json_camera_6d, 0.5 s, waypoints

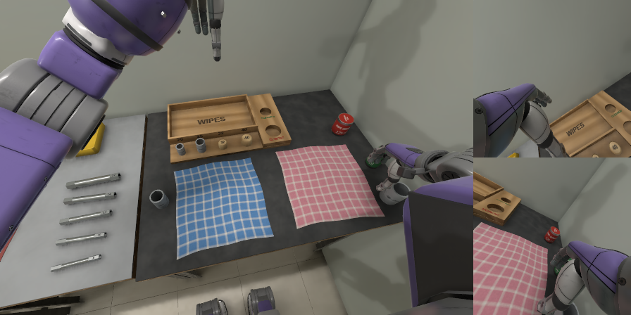R 384 41 528, -1 55 83, 18 -82 55, 72, tips 15 3 124, 21 90 125, 4 91 125, -13 91 122. L -51 -255 422, 0 56 83, 20 81 -55, 96, tips 15 12 123, 21 -106 124, 4 -106 125, -13 -107 122. Base. Head -11 56. Camera 557, 0 -56 -83
{"right": {"position": [0.384, 0.041, 0.528], "rotation": [-0.984, -0.151, 0.092, 0.177, -0.819, 0.546], "gripper": 0.072, "thumb": [0.015, 0.003, 0.124], "index": [0.021, 0.090, 0.125], "middle": [0.004, 0.091, 0.125], "ring": [-0.013, 0.091, 0.122]}, "left": {"position": [-0.051, -0.255, 0.422], "rotation": [0.980, -0.164, 0.110, 0.198, 0.813, -0.547], "gripper": 0.096, "thumb": [0.015, 0.012, 0.123], "index": [0.021, -0.106, 0.124], "middle": [0.004, -0.106, 0.125], "ring": [-0.013, -0.107, 0.122]}, "base": [0.000, 0.000, 0.000], "head": [-0.200, 0.980]}

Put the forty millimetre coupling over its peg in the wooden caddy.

{"right": {"position": [0.457, 0.074, 0.521], "rotation": [-0.967, -0.214, 0.137, 0.254, -0.806, 0.535], "gripper": 0.072, "thumb": [0.015, 0.003, 0.124], "index": [0.021, 0.090, 0.125], "middle": [0.004, 0.091, 0.125], "ring": [-0.013, 0.091, 0.122]}, "left": {"position": [-0.051, -0.255, 0.422], "rotation": [0.980, -0.164, 0.111, 0.198, 0.813, -0.547], "gripper": 0.096, "thumb": [0.015, 0.012, 0.123], "index": [0.021, -0.106, 0.124], "middle": [0.004, -0.106, 0.125], "ring": [-0.013, -0.107, 0.122]}, "base": [0.000, 0.000, 0.000], "head": [-0.201, 0.980]}
